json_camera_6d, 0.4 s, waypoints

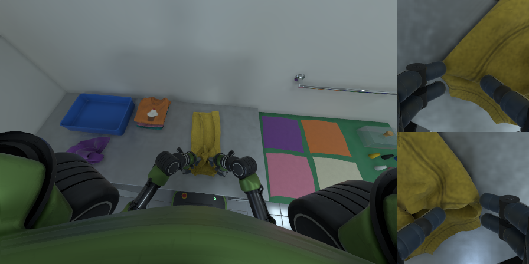R 96 195 740, -12 46 88, 75 62 -22, 35, tips 0 -27 145, 12 25 147, -12 25 147. L -34 189 743, 12 47 87, 83 -53 17, 34, tips 0 26 146, 12 -25 146, -12 -25 147. Base. Head 5 62. Camera 784, 0 -47 -88
{"right": {"position": [0.096, 0.195, 0.740], "rotation": [0.644, -0.637, 0.423, 0.755, 0.619, -0.218], "gripper": 0.035, "thumb": [0.000, -0.027, 0.145], "index": [0.012, 0.025, 0.147], "middle": [-0.012, 0.025, 0.147]}, "left": {"position": [-0.034, 0.189, 0.743], "rotation": [-0.547, -0.703, 0.455, 0.828, -0.533, 0.173], "gripper": 0.034, "thumb": [0.000, 0.026, 0.146], "index": [0.012, -0.025, 0.146], "middle": [-0.012, -0.025, 0.147]}, "base": [0.000, 0.000, 0.000], "head": [0.089, 1.083]}

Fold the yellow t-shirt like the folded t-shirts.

{"right": {"position": [0.097, 0.204, 0.760], "rotation": [0.657, -0.627, 0.419, 0.744, 0.629, -0.225], "gripper": 0.034, "thumb": [0.000, -0.026, 0.145], "index": [0.012, 0.025, 0.147], "middle": [-0.012, 0.025, 0.146]}, "left": {"position": [-0.036, 0.202, 0.761], "rotation": [-0.563, -0.693, 0.450, 0.817, -0.547, 0.181], "gripper": 0.034, "thumb": [0.000, 0.026, 0.146], "index": [0.012, -0.025, 0.146], "middle": [-0.012, -0.025, 0.147]}, "base": [0.000, 0.000, 0.000], "head": [0.089, 1.083]}
